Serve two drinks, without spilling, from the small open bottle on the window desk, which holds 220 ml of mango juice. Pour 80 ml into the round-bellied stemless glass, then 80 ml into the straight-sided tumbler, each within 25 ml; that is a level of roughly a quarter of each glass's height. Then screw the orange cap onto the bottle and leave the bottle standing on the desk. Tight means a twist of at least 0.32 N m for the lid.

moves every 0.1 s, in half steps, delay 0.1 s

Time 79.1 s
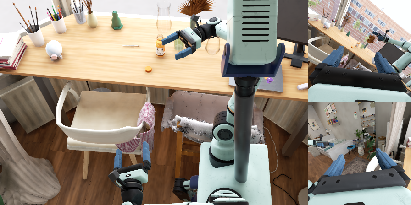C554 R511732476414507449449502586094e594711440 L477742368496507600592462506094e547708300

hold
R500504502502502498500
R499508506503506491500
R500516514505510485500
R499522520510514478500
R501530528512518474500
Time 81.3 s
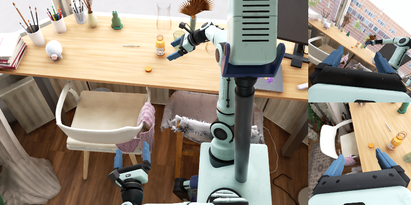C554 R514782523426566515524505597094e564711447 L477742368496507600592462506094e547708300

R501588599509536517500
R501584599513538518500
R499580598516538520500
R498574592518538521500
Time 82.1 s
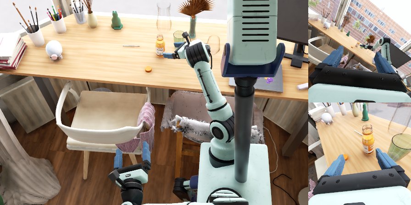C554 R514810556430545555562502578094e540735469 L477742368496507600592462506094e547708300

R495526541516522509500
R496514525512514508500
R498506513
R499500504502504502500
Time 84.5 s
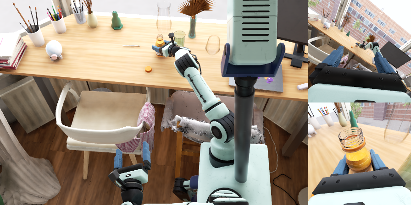C554 R496824582437534569574500567060e531761480 L477742368496507600592462506094e547708300

R500500500500500500490
R500500500500500500490
R500500500500500500490
hold
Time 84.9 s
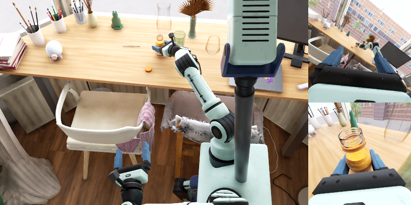C554 R496824582437534569574500567060e531761480 L477742368496507600592462506094e547708300

hold
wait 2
R506492487e492488491
R514482473500500502500
R527468459498504511500
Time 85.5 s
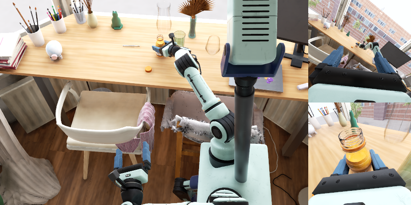C554 R496824581437535569574500567060e531760480 L477743368496507600592462506094e547708300

R542458452493508519500
R562456449489512528500
R575458451486516535500
R590462458483516540500
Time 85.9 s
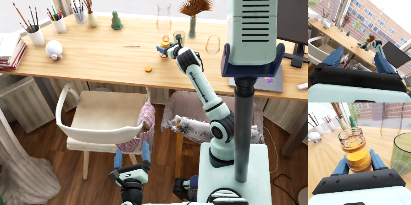C554 R505818572437530571577512563060e532751476 L477742368496507600592462506094e547708300

R597468465481516540500
R607474475480516538500
R609480485478516538500
R611486497478516538500e542500517
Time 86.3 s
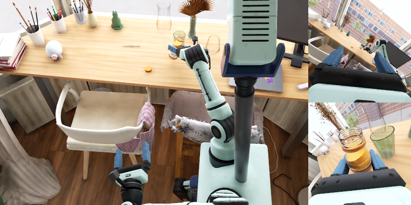C554 R522813567438525574577537552060e540743476 L477742368496507600592462506094e547708300

R609488508478516538500
R604494516476516537500
R598496526476516537500
R585498534477514532500
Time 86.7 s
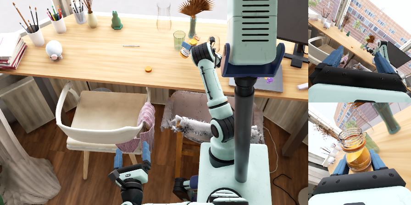C554 R541811568440521577570561538060e548744479 L477742368496507600592462506094e547708300

R570500539479512530500
R549498538482508523500
R533500529487506518500
R519498517492504512500
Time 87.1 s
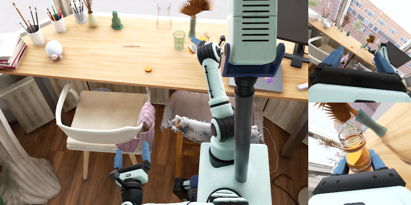C554 R552812575441521578560576525060e555748484 L477742368496507600592462506094e547708300

R507498507
hold
hold
hold
